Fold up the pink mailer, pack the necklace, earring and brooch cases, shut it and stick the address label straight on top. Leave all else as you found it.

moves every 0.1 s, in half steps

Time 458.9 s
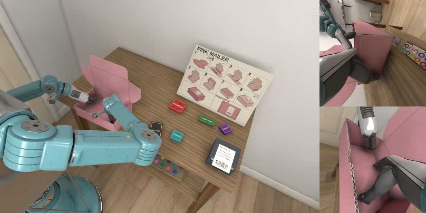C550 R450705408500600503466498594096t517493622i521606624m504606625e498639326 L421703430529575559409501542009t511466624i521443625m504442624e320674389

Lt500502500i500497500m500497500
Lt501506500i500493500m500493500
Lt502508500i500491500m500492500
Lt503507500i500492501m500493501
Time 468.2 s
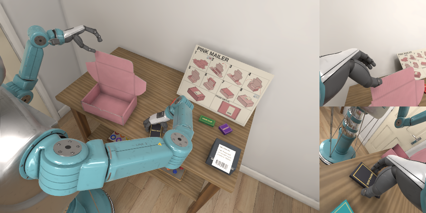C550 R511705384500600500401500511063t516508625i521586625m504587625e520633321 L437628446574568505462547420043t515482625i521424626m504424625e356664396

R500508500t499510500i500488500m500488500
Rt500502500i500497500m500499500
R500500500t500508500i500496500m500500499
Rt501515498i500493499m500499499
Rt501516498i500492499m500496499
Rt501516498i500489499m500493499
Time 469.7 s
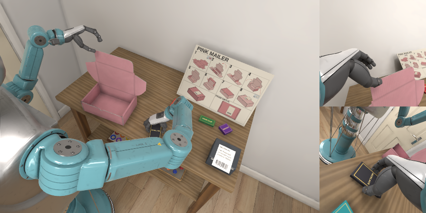C550 R510705384500600500401500511054t516512624i521581625m504582625e520633321 L437628446574568505462547420043t515482625i521424626m504424625e356664396

hold
R500456500
R500412500
R497396503
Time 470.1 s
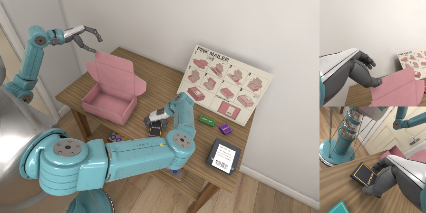C550 R510696384500600500401500511054t516512624i521581625m504582625e522629319 L437628446574568505462547420043t515482625i521424626m504424625e356664396

R488408507500502500500
R470428516499504502500e509470498
R453448526499506502500e502476513
R435468537500508500500
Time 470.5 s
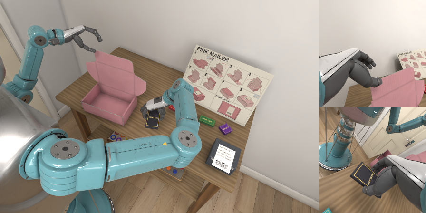C550 R505680388500600500401500513054t516512624i521581625m504582625e525623318 L437628446574568505462547420043t515482625i521424626m504424625e356664396

R420484545500510500500
R412496551499510502500
R410500553499510502500
R408500552500512500500
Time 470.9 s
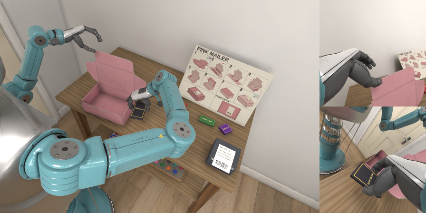C550 R487678398500600500402500520054t516512624i521581625m504582625e521624327 L437628446574568505462547420043t515482625i521424626m504424625e356664396

R408500552500512500500e470500552
R407500554502512501500
R407500554502510501500
R408500552500510500500
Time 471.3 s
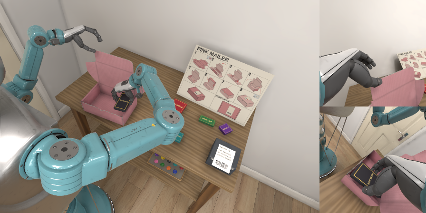C550 R467678409500600500404500529054t516512624i521581625m504582625e513625338 L437628446574568505462547420043t515482625i521424626m504424625e356664396

R412502551500512500500
R424514545502510501500e455504545
R440532534502508501500e459510534
R463556520t502517498i499489499m500495500
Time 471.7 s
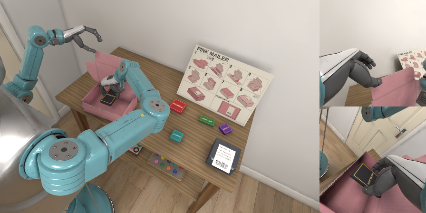C550 R451682418500600500406500535054t516512624i521581625m504582625e503626348 L437628446574568505462547420043t515482625i521424626m504424625e356664396

R481576509
R495584503
R499580502
R500564500
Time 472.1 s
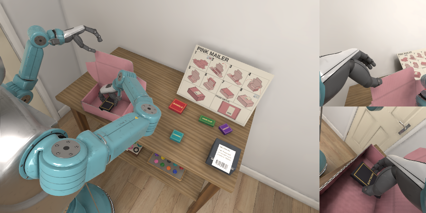C550 R448698420500600500407500536054t516512624i521581625m504582625e496635349 L437628446574568505462547420043t515482625i521424626m504424625e356664396

R500544500t501512499i500492499m500496499
R500522500t500504500i500497500m500499500
Rt500499500i500501500m500501500
Rt500499500i500501500m500502500
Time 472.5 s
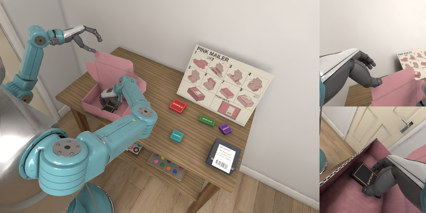C550 R448704420500600500407500536057t516511624i521583625m504583626e494638349 L437628446574568505462547420043t515482625i521424626m504424625e356664396

Rt500499500i500502500m500502500
Rt500498500i500502500m500503500
Rt500494500i500506500m500505500
Rt499493500i500507500m500506500
Rt499495500i500505500
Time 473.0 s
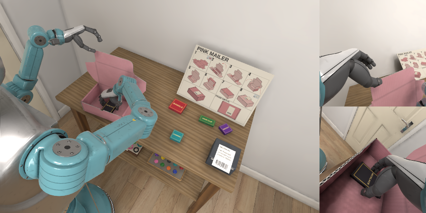C550 R448704420500600500407500536070t516505624i521589625m504589626e494638349 L437628446574568505462547420043t515482625i521424626m504424625e356664396

Rm500502500
hold
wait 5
R500456500e520472502
R500410500
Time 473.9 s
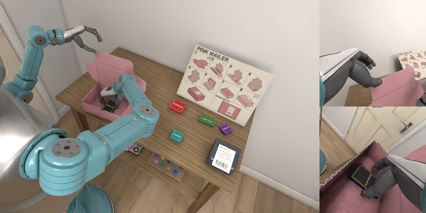C550 R448698420500600500407500536072t515503624i521590625m504590625e496636349 L437628446574568505462547420043t515482625i521424626m504424625e356664396

R500388500
R503398497500504500500t500497500i500502500m500503500
R526434489499516502500i500503500m500504500
R550474477497530503500
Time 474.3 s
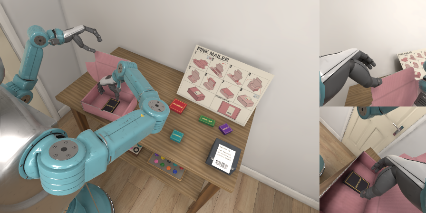C550 R452681418500600500410500543076t515501624i521592625m504593626e504627348 L437628446574567505462547420043t515482625i521424626m504424625e356664396

R563496470496536505500e558492444
R563500470498538506500e555490441
R562500472498538506500
R560498472499538504500
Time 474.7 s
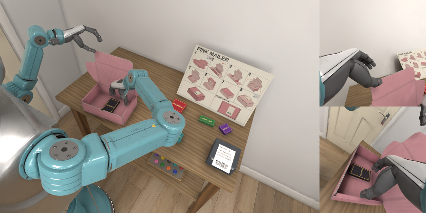C550 R465680412496600499425497567078t515501624i521593625m504594625e515625335 L437628446574567505462547420043t515482625i521424626m504424625e356664396

R563498470499538504500
R563500470497538503500
R563500470496538505500
R561498470498536506500
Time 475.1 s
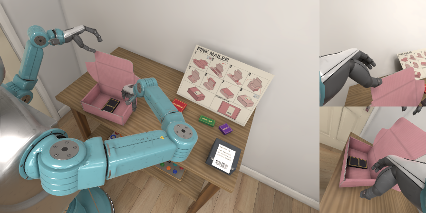C550 R478680406492600500447496585078t515501624i521593625m504594625e523624323 L437628446574567505462547420043t515482625i521424626m504424625e356664396

R563498470499536504500
R562498472499538504500e522484446
R560498472497538503500
R563498470497538503500
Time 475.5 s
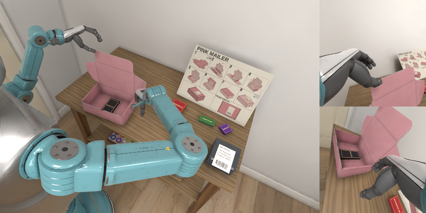C550 R491679400490599501472496596078t515501624i521593625m504594625e527621311 L437628446574568505462547420043t515482625i521424626m504424625e356664396

R563498470499538504500
R561498470499538504500
R561498470498538506500
R562498472498538506500
